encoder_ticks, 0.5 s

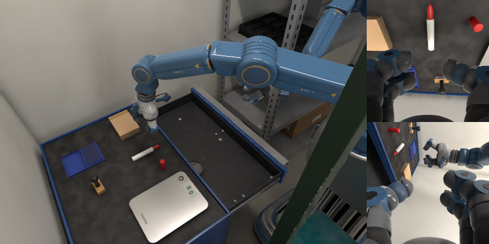R joints -5 70 41 118 -21 -37 -49, 358 307 349, 25 95 -20, 5 19 98, 33, tips 0 -29 116, 15 27 117, -15 27 117. L joints 39 54 -5 41 -16 62 -36, 503 639 275, 9 17 -98, -100 -1 -9, 31, tips 0 27 108, 15 -26 109, -15 -26 109. Torso joints 246. Camera -116 837 902, 61 -35 -71, -54 -84 -6
1993,2846,2514,3388,1809,1623,1493,33,0,-29,116,15,27,117,-15,27,117,2492,2659,1993,2519,1863,2752,1634,31,0,27,108,15,-26,109,-15,-26,109,246

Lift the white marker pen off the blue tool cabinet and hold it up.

1994,2848,2514,3389,1808,1621,1491,34,0,-29,116,15,27,117,-15,27,117,2493,2663,1992,2515,1864,2753,1632,30,0,28,108,15,-25,109,-15,-25,109,201
